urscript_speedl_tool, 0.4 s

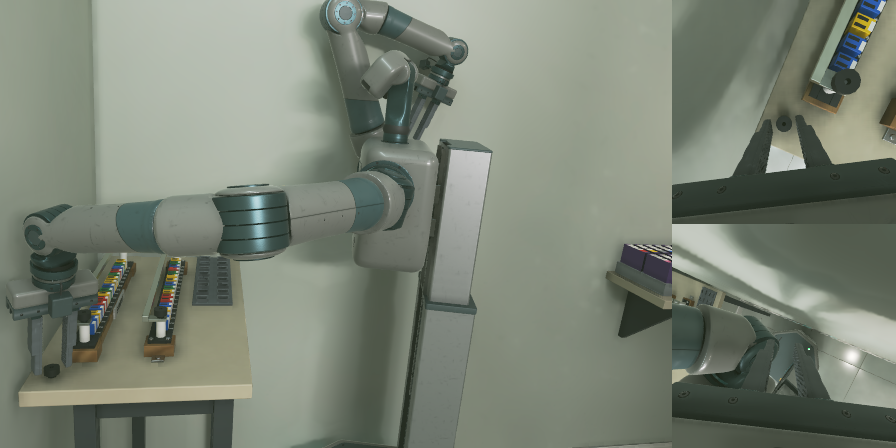R 238 129 1643, -32 94 8, 86 26 43, 30. L -455 515 867, -13 98 14, 73 0 69, 38. Base. Camera 545, 2 25 97, 100 -9 0

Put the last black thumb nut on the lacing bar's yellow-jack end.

speedl(in_tool([0.000, 0.000, 0.000, 0.00, 0.00, 0.00]), a=5) # right
rq_move(194) # right
speedl(in_tool([-0.003, -0.001, 0.006, 0.00, 0.00, 0.00]), a=5) # left
rq_move(180) # left
set_base([0.000, 0.000, 0.000])
